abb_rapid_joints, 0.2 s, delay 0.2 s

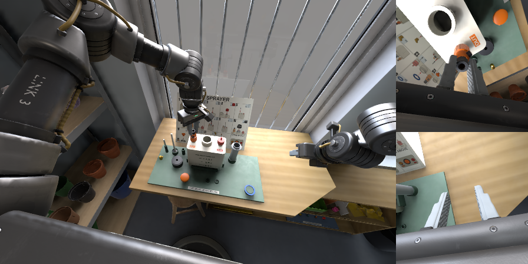R joints 114 51 -123 134 -63 -29 -12, 500 -320 232, 52 0 -86, 0 -100 0, 42. L joints 117 8 -129 96 -53 24 -140, 544 111 236, 0 0 -100, -69 72 0, 19. Torso joints 790. Base. Camera 129 14 686, 67 12 -73, 18 -98 0
T_ROB_R: MoveAbsJ [114.5,50.6,-123.4,133.9,-62.9,-29.0,-12.3], vmax, fine, tool0;
T_ROB_R: g_MoveTo 42.2;
T_ROB_L: MoveAbsJ [117.4,7.7,-129.3,95.6,-52.6,23.8,-140.0], vmax, fine, tool0;
T_ROB_L: g_MoveTo 18.7;
Set_torso [790.2];
Set_base [0.0,0.0,0.0];

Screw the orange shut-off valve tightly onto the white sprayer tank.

T_ROB_R: MoveAbsJ [114.5,50.7,-123.4,133.9,-62.8,-29.0,-12.5], vmax, fine, tool0;
T_ROB_L: MoveAbsJ [117.5,7.1,-129.5,95.3,-52.8,24.0,-140.6], vmax, fine, tool0;
T_ROB_L: g_MoveTo 28.7;
